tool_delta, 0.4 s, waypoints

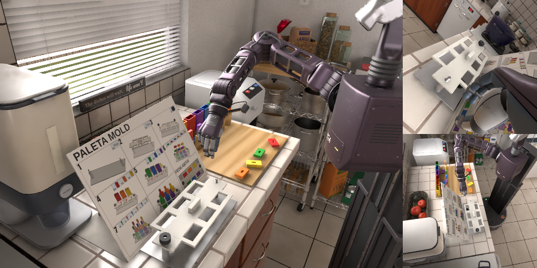R 55 518 830, 0 100 -1, -43 0 -90, 26, tips 13 20 105, 20 58 106, 5 59 105, -8 34 56, -18 33 50. Base. Camera 643, 2 48 88, 100 -3 0

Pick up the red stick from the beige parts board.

R481474493500500552499t500500500m500500500r500500500l500499499 B500500500
